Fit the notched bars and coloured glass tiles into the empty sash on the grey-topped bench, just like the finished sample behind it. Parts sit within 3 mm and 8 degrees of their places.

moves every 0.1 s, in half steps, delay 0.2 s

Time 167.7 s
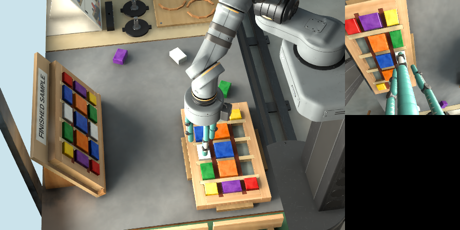C553 R512823466500600499422499438053e540716507

R434500602501498498500
R433500603503496499500
R433500603
R433500603502498501500
R433500603502498501500
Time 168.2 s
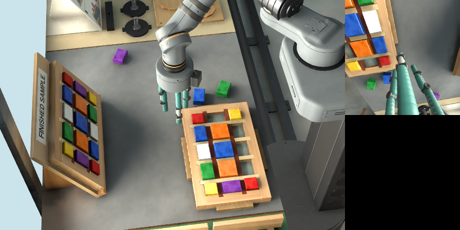C553 R493823494501600499424500435054e533716523

R433502603502496501500
R433502603
R433500603501498503500
R433500603499498502500
R433500603502498501500
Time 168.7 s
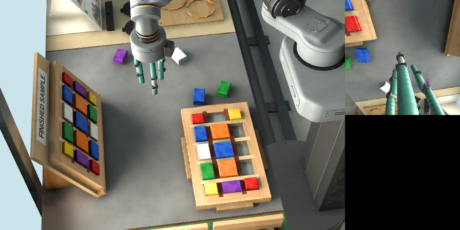C553 R475823522501600500426500433054e523719537

R434502602502498501500e459544549
R435506595
R446508585501498503500
R460512561
R475512535
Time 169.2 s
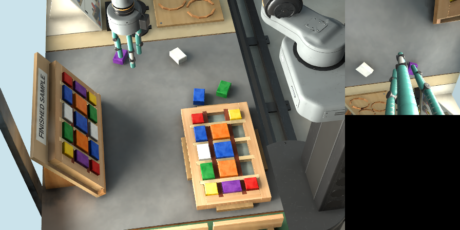C553 R457823549501600499427500432053e512729551

R488512516
R495510506
hold
R498502499
hold
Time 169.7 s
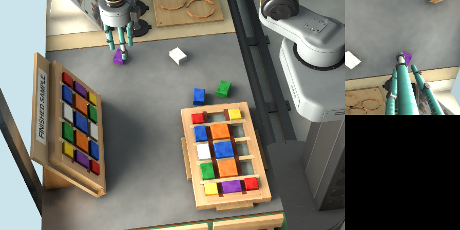C553 R451826559500600500428500431054e507735555

hold
R500514496500500500506
R498528495
R497530496500498500500
R499522497
